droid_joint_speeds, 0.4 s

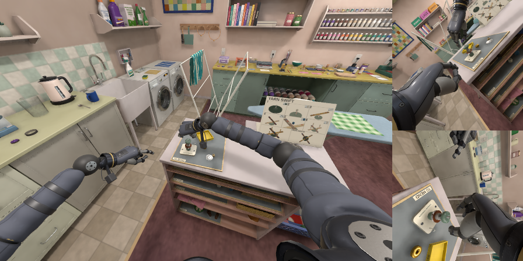R joints 59 37 -62 88 58 -51 -34, 664 -138 130, 48 -17 -86, 34 94 1, 30, tips 15 16 124, 15 78 126, 6 43 74, -10 41 65, -21 39 59. L joints 43 43 -52 95 80 -39 -25, 585 113 99, 20 -29 -94, -54 77 -35, 0, tips 33 -78 95, 29 -109 121, 6 -40 64, -9 -37 59, -22 -37 54. Torso joints 788. Base. Head -17 40. Camera 131 -25 629, 73 -23 -64, -29 -96 0

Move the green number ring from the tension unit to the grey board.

[-0.09, -0.02, -0.02, -0.06, -0.05, 0.10, -0.03, 0.69, 0.000, 0.000, 0.000, 0.000, 0.000, 0.000, 0.000, 0.000, 0.000, 0.000, 0.000, 0.000, 0.000, 0.000, 0.000, 0.00, 0.00, 0.00, 0.00, 0.00, 0.00, 0.00, 1.00, 0.000, 0.000, 0.000, 0.000, 0.000, 0.000, 0.000, 0.000, 0.000, 0.000, 0.000, 0.000, 0.000, 0.000, 0.000, 0.000, 0.000, 0.000, 0.000, 0.00, 0.00]
